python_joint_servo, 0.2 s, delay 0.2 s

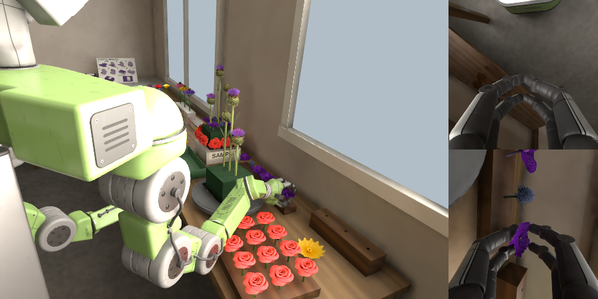R joints 5 6 36 58 -19 -47 46, 748 -341 930, 82 -41 -41, 36 -18 91, 15, tips 19 -14 147, 18 17 147, -18 16 147, -18 -16 147. L joints -15 -21 54 53 36 -91 -52, 466 55 704, 13 -19 -97, 6 98 -19, 0, tips 18 7 146, 18 -6 146, -18 -6 145, -18 7 146. Torso joints 696. Base. Camera -257 -477 1530, 85 35 -40, 40 -92 4
right.servo_j([0.088, 0.101, 0.635, 1.013, -0.337, -0.813, 0.809])
right.gripper.move(0.015)
right.move_thumb(0.019, -0.014, 0.147)
right.move_index(0.018, 0.017, 0.147)
right.move_middle(-0.018, 0.016, 0.147)
right.move_ring(-0.018, -0.016, 0.147)
left.servo_j([-0.259, -0.369, 0.951, 0.923, 0.628, -1.585, -0.916])
left.gripper.move(0.000)
left.move_thumb(0.018, 0.007, 0.146)
left.move_index(0.018, -0.006, 0.146)
left.move_middle(-0.018, -0.006, 0.145)
left.move_ring(-0.018, 0.007, 0.146)
torso.move(0.696)
base.move(0.000, 0.000, 0.000)

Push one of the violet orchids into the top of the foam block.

right.servo_j([0.087, 0.089, 0.671, 1.033, -0.299, -0.858, 0.789])
right.gripper.move(0.013)
right.move_thumb(0.019, -0.012, 0.146)
right.move_index(0.018, 0.014, 0.146)
right.move_middle(-0.018, 0.010, 0.147)
right.move_ring(-0.018, -0.012, 0.146)
left.move_thumb(0.018, 0.005, 0.145)
left.move_index(0.018, -0.003, 0.145)
left.move_middle(-0.018, -0.003, 0.144)
left.move_ring(-0.018, 0.003, 0.144)
